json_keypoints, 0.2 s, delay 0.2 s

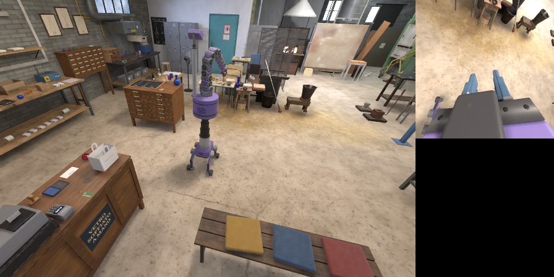R 503 -135 1376, 68 -15 -71, 29 -85 45, 38. Base. Camera -2066 -617 2071, 78 21 -58, 29 -96 3
{"arm": {"points": [420.8, -117.7, 1461.9, 494.6, -110.8, 1363.3, 511.2, -159.6, 1389.1]}, "base": [0.0, 0.0, 0.000]}

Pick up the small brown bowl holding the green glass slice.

{"arm": {"points": [420.2, -118.0, 1462.0, 494.1, -111.0, 1363.4, 510.7, -159.9, 1389.3]}, "base": [114.7, -12.2, -0.008]}
